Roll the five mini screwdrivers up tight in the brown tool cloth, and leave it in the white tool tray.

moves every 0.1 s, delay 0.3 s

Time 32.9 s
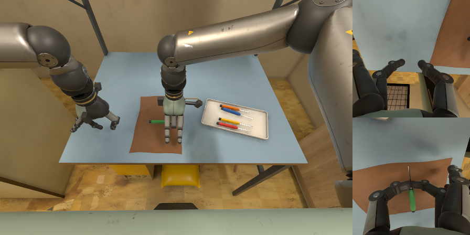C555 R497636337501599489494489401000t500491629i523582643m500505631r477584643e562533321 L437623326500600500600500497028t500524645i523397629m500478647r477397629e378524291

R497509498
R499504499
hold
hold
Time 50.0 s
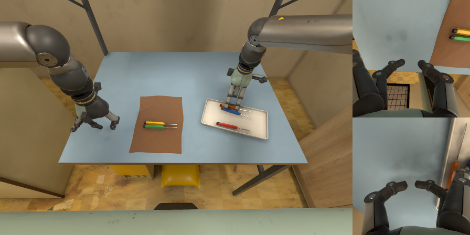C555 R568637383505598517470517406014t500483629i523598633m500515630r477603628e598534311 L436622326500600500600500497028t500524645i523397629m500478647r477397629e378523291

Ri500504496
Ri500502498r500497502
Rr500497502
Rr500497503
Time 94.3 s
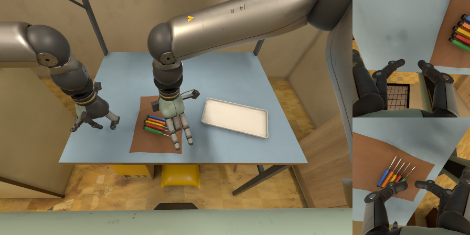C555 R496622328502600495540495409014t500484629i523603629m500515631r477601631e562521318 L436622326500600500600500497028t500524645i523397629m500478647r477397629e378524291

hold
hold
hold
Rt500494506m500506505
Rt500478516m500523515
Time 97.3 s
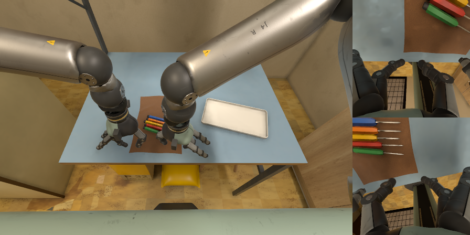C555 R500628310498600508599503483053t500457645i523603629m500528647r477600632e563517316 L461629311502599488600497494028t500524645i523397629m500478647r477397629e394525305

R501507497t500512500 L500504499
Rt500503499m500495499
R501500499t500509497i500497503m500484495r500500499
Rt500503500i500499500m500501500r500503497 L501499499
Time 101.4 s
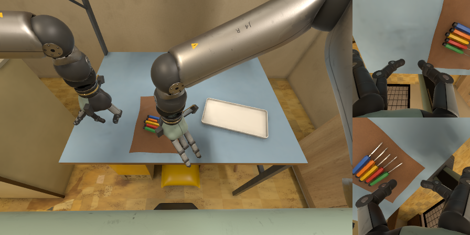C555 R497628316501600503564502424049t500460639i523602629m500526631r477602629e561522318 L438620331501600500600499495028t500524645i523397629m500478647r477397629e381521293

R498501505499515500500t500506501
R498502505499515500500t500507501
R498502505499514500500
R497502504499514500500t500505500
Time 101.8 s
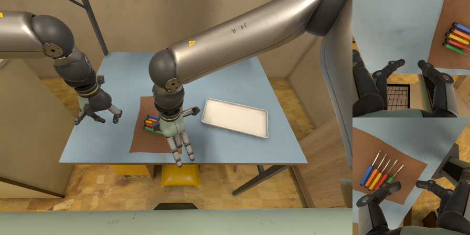C555 R496629318501600501545500411028t500471628i523602629m500517631r477602629e561524319 L438620331501600500600499495028t500524645i523397629m500478647r477397629e381521293

R498501504499515500500t500505500
R498501505500515501500t500505500
R498501505500515501500t500502500
R498502505499515500500t500502498i500499501m500496498r500499501
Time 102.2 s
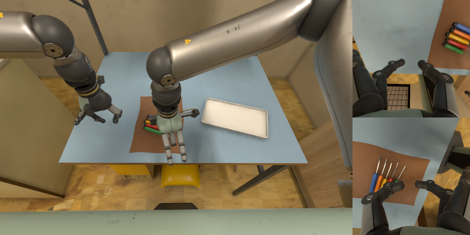C555 R494630320501600499522498402020t500477629i523602629m500515631r477602629e560527320 L438620331501600500600499495028t500524645i523397629m500478647r477397629e381521293

R497502504499515500500t500500499i500500499m500501500r500501500
R497502504499514500500t500501500i500500499m500499500
R498502504499514500500t500502501i500501499m500502501
R499503504499515501500
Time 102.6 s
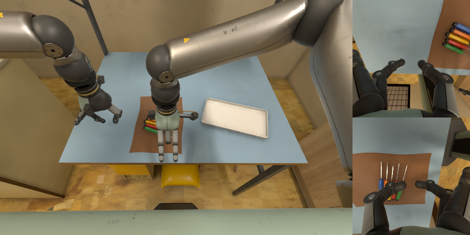C555 R493631323500600497498497400016t500481629i523602629m500514630r477602629e560530321 L438620331501600500600499495028t500524645i523397629m500478647r477397629e381521293

R499503503499514501500
R499504502500511500500t500501500
R499505502500507500500
R500505501e497501500
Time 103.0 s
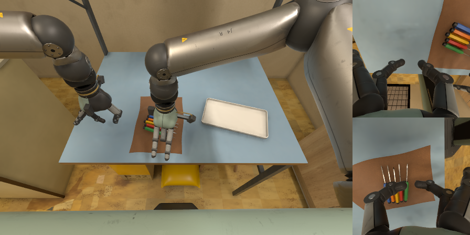C555 R491632325499600495476495403014t500483629i523603628m500515631r477602630e560533321 L439620331501600500600499495028t500524645i523397629m500478647r477397629e381521293

R500504500e498500500
R501505499
R501506499
R501506499
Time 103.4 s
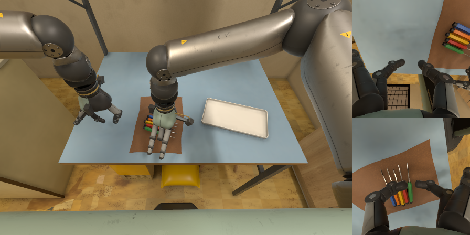C555 R491634326498600495465495406014t500483629i523603629m500515631r477601630e560535322 L438620331501600500600499495028t500524645i523397629m500478647r477397629e381521293

R500505499
hold
hold
hold
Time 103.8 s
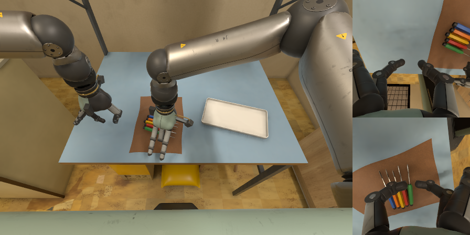C555 R490636326498600495466495406014t500483629i523603629m500515631r477601630e559536322 L438620331501600500600499495028t500524645i523397629m500478647r477397629e381521293

R501500499
R500502499500501500500
R500504499
R500505498500501501500
R501505499
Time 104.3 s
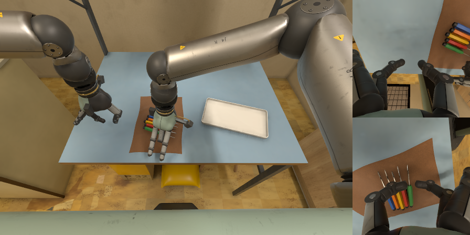C555 R490638326498600495465495406014t500483629i523603629m500515631r477601630e559537322 L438620331501600500600499495028t500524645i523397629m500478647r477397629e381521293

R501504499
R501504499
R501505498
R501505499
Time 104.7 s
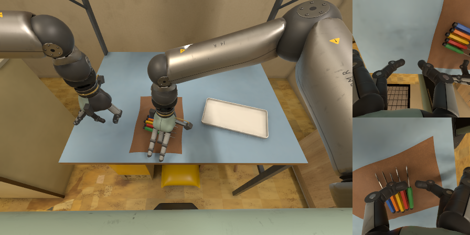C555 R490640326498600495464494407014t500483629i523603629m500515631r477601630e559538322 L438620331501600500600499495028t500524645i523397629m500478647r477397629e381521293

R501505499
R501504499
R501504499
R501499499
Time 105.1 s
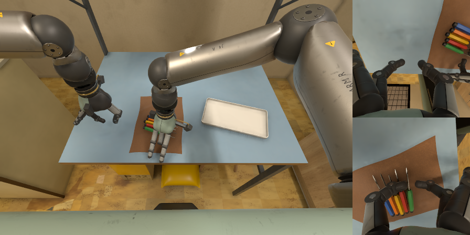C555 R490643326498600495464494407014t500483629i523603629m500515631r477601630e559540322 L438620331501600500600499495028t500524645i523397629m500478647r477397629e381521293

hold
hold
hold
Rt500499500
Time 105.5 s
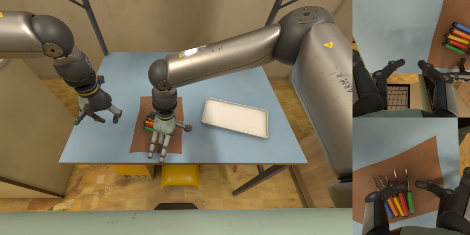C555 R490643326498600495464495407013t500484629i523603629m500515631r477601630e558541323 L438620331501600500600499495028t500524645i523397629m500478647r477397629e381521293

hold
hold
hold
Rt500501500m500499500
Rt500505500m500495500
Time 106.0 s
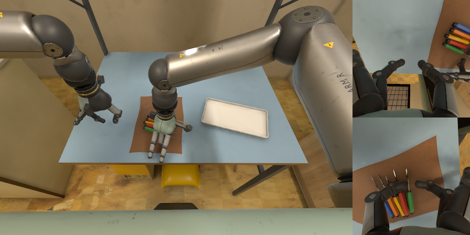C555 R490643326498600495464494407014t500483629i523603629m500515631r477601630e559541323 L438620331501600500600499495028t500524645i523397629m500478647r477397629e381521293

hold
Rm500495500
Rt500504500m500495500
Rt500503500m500495500
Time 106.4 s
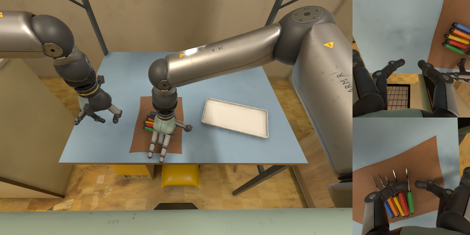C555 R490643326498600495464494407012t500484629i523603629m500514631r477601630e559541322 L438620331501600500600499495028t500524645i523397629m500478647r477397629e381521293

Rt500504500m500495500
Rt500504500m500496500
Rt500504500
Rt500500499m500498499r500501499
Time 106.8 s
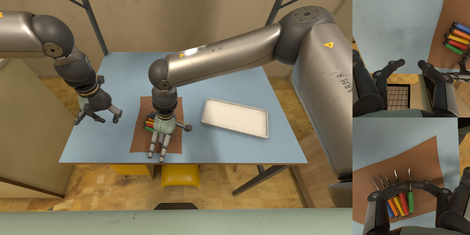C555 R490643326498600495464494407001t500489629i523603629m500508631r477601630e559541322 L438620331501600500600499495028t500524645i523397629m500478647r477397629e381521293

Rt500501498i500496503m500495497r500499501
Ri500494505m500494496r500496504
Rt500503498i500494505r500494505
Ri500494505r500493505
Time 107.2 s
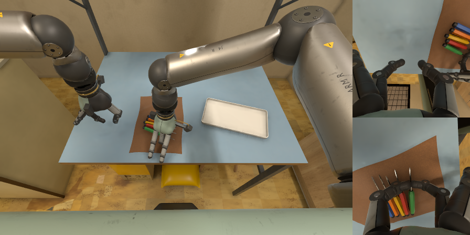C555 R490643326498600495464494407000t500491630i523603629m500506632r477601630e559541322 L438620331501600500600499495028t500524645i523397629m500478647r477397629e381521293

R501497499i500494505r500494504
R501493499i500493505r500495504
R501490499i500493504r500493504
R501489499i500493504r500494504
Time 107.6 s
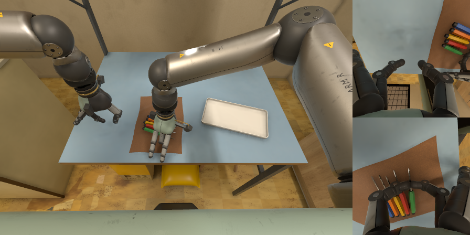C555 R490643326498600495464494407000t500490629i523597634m500505631r477596635e559541322 L438620331501600500600499495028t500524645i523397629m500478647r477397629e381521293

R501487499i500493504r500497502
R500486499i500494503r500497502
R500489499
Ri500497502r500499501
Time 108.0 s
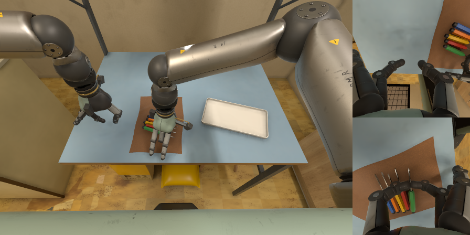C555 R490640326498600495464494407000t500490629i523588639m500505631r477588640e559539322 L438620331501600500600499495028t500524645i523397629m500478647r477397629e381521293

hold
hold
Rr500504498
R501499500
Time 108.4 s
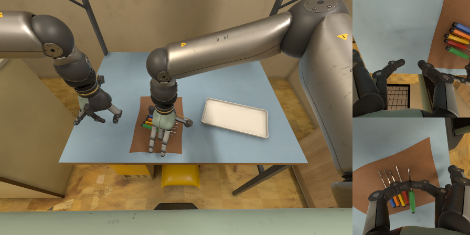C555 R490636326498600495464494407000t500490629i523583642m500505631r477586642e560536322 L438620331501600500600499495028t500524645i523397629m500478647r477397629e381521293

R499498510502498499500
R495496524504496499500
R493495532506494499500
R492494534506494499500
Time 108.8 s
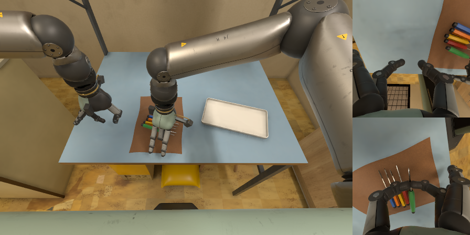C555 R490636327498600495465495407000t500490629i523582643m500505631r477589640e560536322 L438620331501600500600499495028t500524645i523397629m500478647r477397629e381521293

R492494534506494499500
R493495533506494499500
R493495534506494499500
R493495534507494499500e481494496
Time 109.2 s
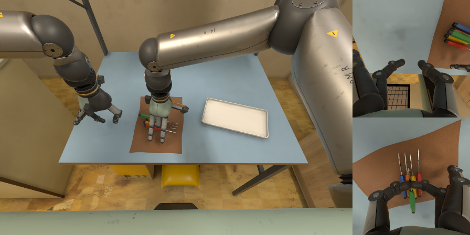C555 R487634341500600503472502404000t500490629i523582643m500505631r477589640e554534321 L438620331501600500600499495028t500524645i523397629m500478647r477397629e381521293

R493494534507494499500
R493494533506494499500
R493495534506494500500
R493495534506494500500
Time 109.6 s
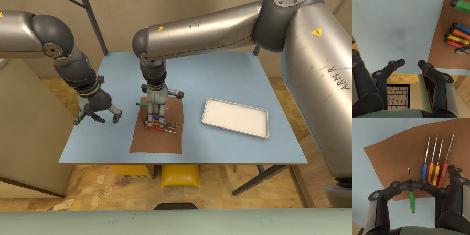C555 R483632356502599512482512402000t500490629i523582643m500505631r477589640e546532320 L439620331501600500600499495028t500524645i523397629m500478647r477397629e381521293

R494496532506495499500
R493497531506495499500
R496502523505496499500
R499508513
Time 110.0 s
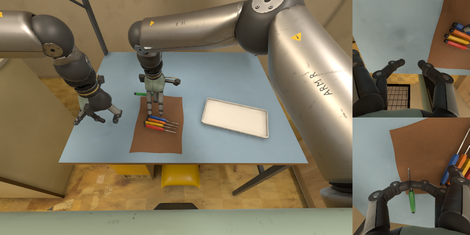C555 R480630372501598519491519402000t500490629i523582643m500505631r477589640e538532319 L439620331501600500600499495028t500524645i523397629m500478647r477397629e381521293

R501507506
R502503501
hold
hold
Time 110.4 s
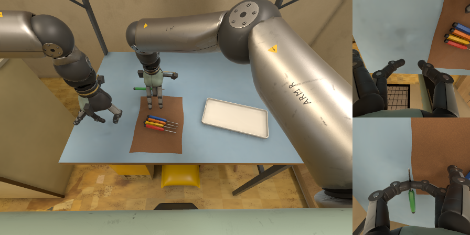C555 R478631381502597524495524403000t500490629i523582643m500505631r477589640e531536317 L439620331501600500600499495028t500524645i523397629m500478647r477397629e381521293

hold
hold
hold
hold
R502499498
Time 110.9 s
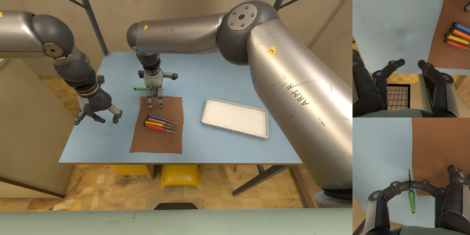C555 R479632381502597525495525403000t500490629i523582643m500505631r477589640e531537317 L439620331501600500600499495028t500524645i523397629m500478647r477397629e381521293

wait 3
R501500499
R501502499500500501500
R501504499
R501504499
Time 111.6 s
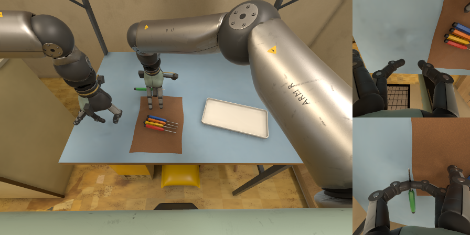C555 R479632381502597525495525403000t500490629i523582643m500505631r477589640e531537318 L439620331501600500600499495028t500524645i523397629m500478647r477397629e381521293

R501504499
R501503499
R501502499
hold
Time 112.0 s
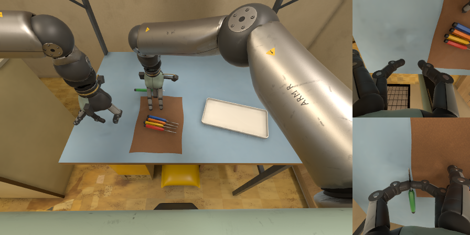C555 R479635381501597524495524403000t500490629i523582643m500505631r477589640e532538318 L439620331501600500600499495028t500524645i523397629m500478647r477397629e381521293

hold
R501499495499500500500
R500499492
R500499492
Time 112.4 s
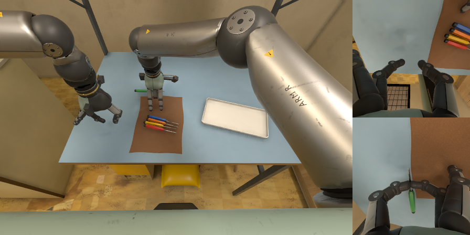C555 R479636381501597525495525403000t500490629i523582643m500505631r477589640e531539318 L439620331501600500600499495028t500524645i523397629m500478647r477397629e381521293

R501498493
R502499493
R501499494
R501499494
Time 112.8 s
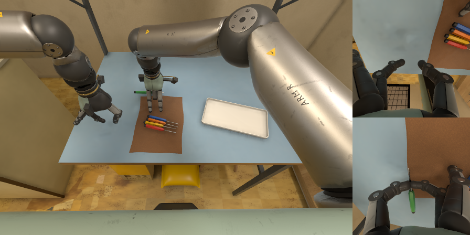C555 R478636379501597524495524403000t500490629i523582643m500505631r477589640e532538318 L439620331501600500600499495028t500524645i523397629m500478647r477397629e381521293

R501498494
R501499494
R501498494
R501495497
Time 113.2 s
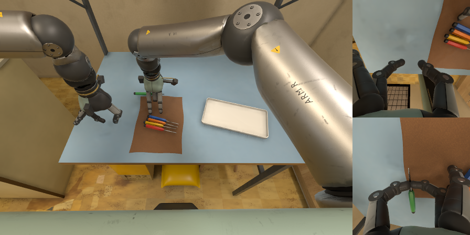C555 R478636377501597524495524403000t500490629i523582643m500505631r477589640e533537318 L439620331501600500600499495028t500524645i523397629m500478647r477397629e381521293

R501491500
R501487500
R502486497
R506489488497500501500
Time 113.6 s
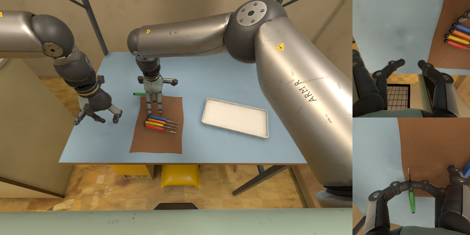C555 R478634375501597524495524403000t500490629i523582643m500505631r477589640e534536318 L439620331501600500600499495028t500524645i523397629m500478647r477397629e381521293

R509494478494500501500
R512499470492500500500
R513501466491500500500
R514502465490500500500
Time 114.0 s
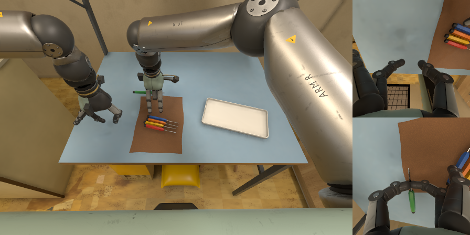C555 R480630372500598521495521402000t500490629i523582643m500505631r477589640e537533318 L439620331501600500600499495028t500524645i523397629m500478647r477397629e381521293

R514503465490500501500
R513503465490500501500
R513503465490500500500
R513503465490500500500
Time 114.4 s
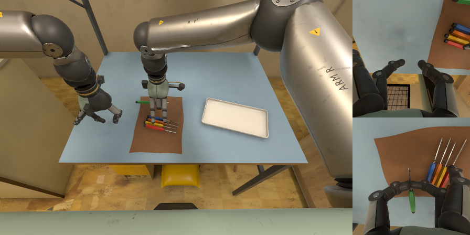C555 R484631358500600508495508400000t500490629i523582643m500505631r477589640e545531320 L439620331501600500600499495028t500524645i523397629m500478647r477397629e381521293

R512503466491500500500
R510505474494500500500
R505507483497500500500
R502505491
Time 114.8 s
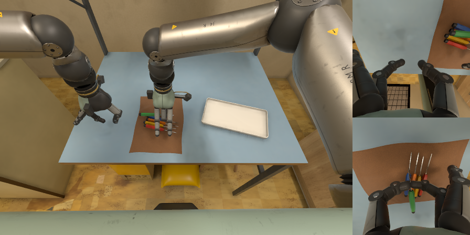C555 R490632343499600493495493400000t500490629i523582643m500505631r477589640e553533321 L439620331501600500600499495028t500524645i523397629m500478647r477397629e381521293

R500501496499500500500
hold
R501499499
R500499501501500501500
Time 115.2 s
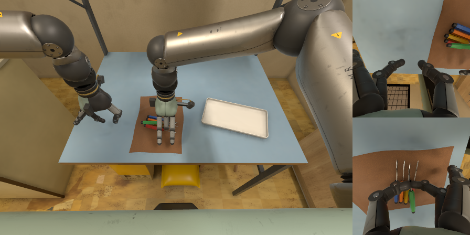C555 R491635336500599489495489401000t500490629i523582643m500505631r477589640e557535322 L438620331501600500600499495028t500524645i523397629m500478647r477397629e381521293

R491496508506503500500
R481494515511507499500
R476493518513508499500
R477493520512508499500
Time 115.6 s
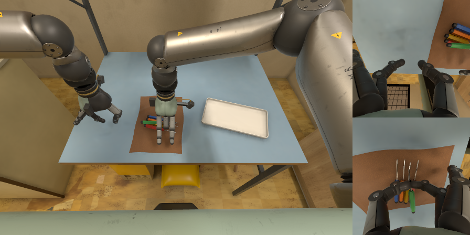C555 R491635337499599489495489401000t500490629i523582643m500505631r477589640e557535322 L438620331501600500600499495028t500524645i523397629m500478647r477397629e381521293

R486495528509506499500
R495497536
R500498541502501500500
R503499542
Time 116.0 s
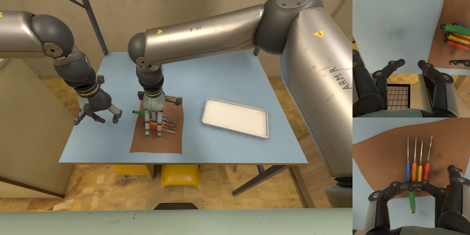C555 R481632346501600507483507402000t500490629i523582643m500505631r477589640e547533321 L439620331501600500600499495028t500524645i523397629m500478647r477397629e381521293

R503500543
R502500541
R502503529
R502508516
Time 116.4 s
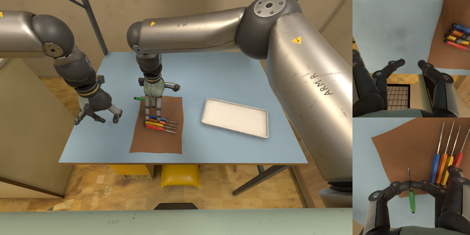C555 R481632365502600510481510402000t500490629i523582643m500505631r477589640e540535319 L439620331501600500600499495028t500524645i523397629m500478647r477397629e381521293

R502510507
R501508502
R501507499
R501506497
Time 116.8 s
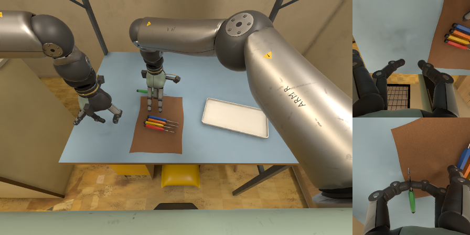C555 R481634376502600510481510402000t500490629i523582643m500505631r477589640e531540318 L439620331501600500600499495028t500524645i523397629m500478647r477397629e381521293

R501503495
R501501494
R501500493
R501500493
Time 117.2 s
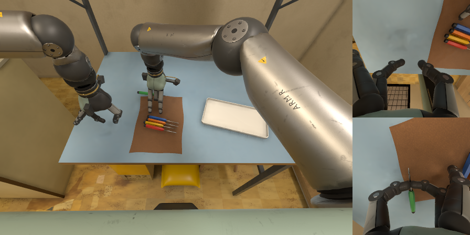C555 R481638376502599510481510402000t500490629i523582643m500505631r477589640e530543318 L439620331501600500600499495028t500524645i523397629m500478647r477397629e381521293

R501499493
R501499493e504496501
R501499492
R501498493
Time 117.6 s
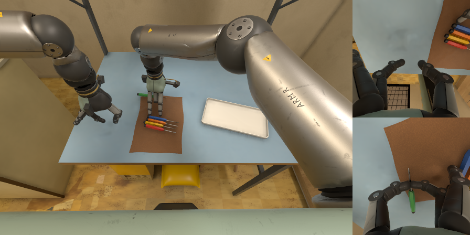C555 R481638374502599510481511402000t500490629i523582643m500505631r477589640e532543318 L439620331501600500600499495028t500524645i523397629m500478647r477397629e381521293

R501495496
R501491500
R502486500
R503484496
